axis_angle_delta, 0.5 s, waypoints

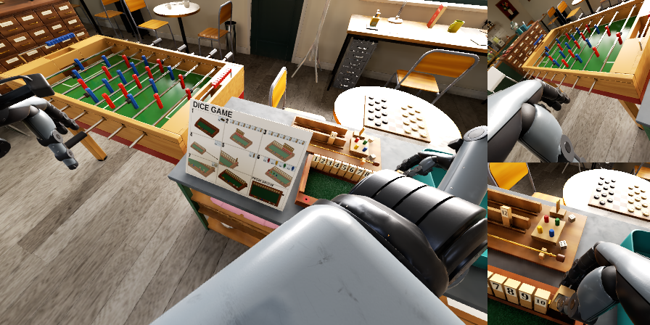R 74 -688 103, 21 46 -86, 47 -82 -33, 9, tips 16 32 123, 24 57 125, 6 58 124, -14 43 56. L 516 123 354, 0 0 -100, -100 0 0, 96, tips 17 13 122, 29 -106 123, 6 -107 125, -18 -107 121. Base. Head -34 54. Camera 110 -41 624, 49 -33 -81, -56 -83 0

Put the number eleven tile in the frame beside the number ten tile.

right position: 0.5 0.8 -0.9; rotation: -0.54 0.76 0.36 9.0; gripper: 0.0; thumb: 0.2 1.8 -0.6; index: -0.1 -1.1 -0.4; middle: 0.0 -0.6 -0.3; ring: 0.0 0.0 0.0
left position: 0.0 0.0 0.0
base: 0.0 0.0 0.0
